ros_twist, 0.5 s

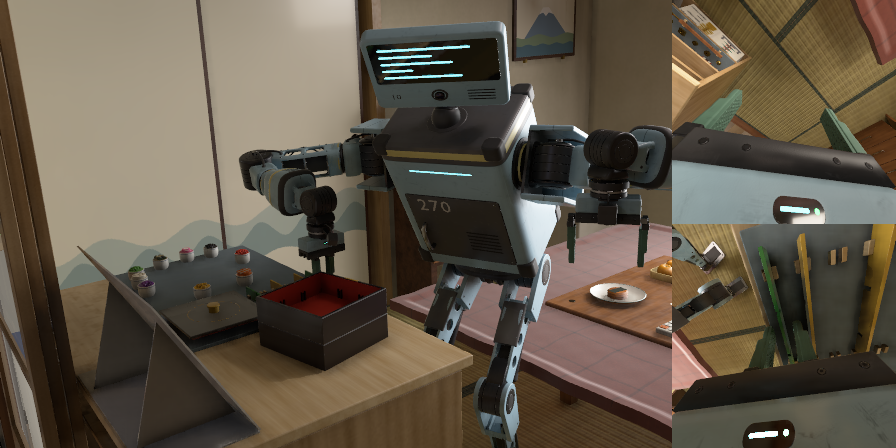R 364 -237 31, -1 -1 -100, 95 -33 -1, 26. L 355 446 188, 0 0 -100, -25 97 0, 110. Base. Camera 1615 773 613, -77 -59 -26, -59 80 -6

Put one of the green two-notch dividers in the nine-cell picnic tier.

right_twist: {linear: {x: 0.000, y: 0.000, z: -0.002}, angular: {x: 0.00, y: 0.00, z: 0.00}}
right_gripper: {position: 0.000}
left_twist: {linear: {x: 0.000, y: 0.000, z: 0.000}, angular: {x: 0.00, y: 0.00, z: 0.00}}
left_gripper: {position: 0.110}
cmd_vel: {linear: {x: 0.000, y: 0.000}, angular: {z: 0.000}}
